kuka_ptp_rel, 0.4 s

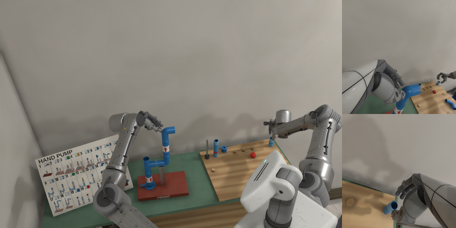R joints 70 84 -119 74 60 -22 86, 604 -766 95, -1 0 -100, 71 -70 0, 39, tips 14 24 134, 25 78 135, 6 78 135, -11 44 71. L joints 83 29 -50 68 100 -57 34, 761 -96 405, -36 -61 -70, -86 51 0, 12, tips 16 -37 134, 26 -64 135, 6 -65 135, -11 -44 71. Torso joints 720. Base. Camera -209 504 1300, 67 -46 -58, -60 -80 -6

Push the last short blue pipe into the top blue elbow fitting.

R: PTP_REL {A1 -9.62, A2 1.21, A3 16.08, A4 0.20, A5 -0.05, A6 -5.31, A7 -6.16}
R: GRIP(38.7)
L: GRIP(12.1)
